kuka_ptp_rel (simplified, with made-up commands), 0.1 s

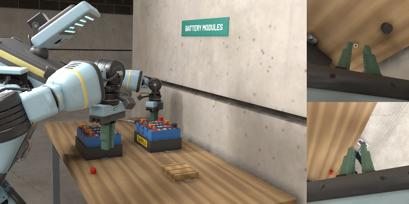R joints 115 81 -69 126 101 -105 81, 368 -386 198, -1 0 -100, -57 -82 0, 13. L joints 119 47 -103 56 -81 80 -28, 617 459 59, 0 -1 -100, 58 81 -1, 23. Torso joints 402. Base. Camera 366 -1360 495, 13 98 -17, 99 -13 3

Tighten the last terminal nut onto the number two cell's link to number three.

R: PTP_REL {A1 -0.01, A2 0.02, A3 0.00, A4 0.06, A5 0.01, A6 0.01, A7 0.04}
L: PTP_REL {A1 -1.35, A2 -1.79, A3 -0.41, A4 -2.15, A5 0.17, A6 -1.01, A7 0.71}
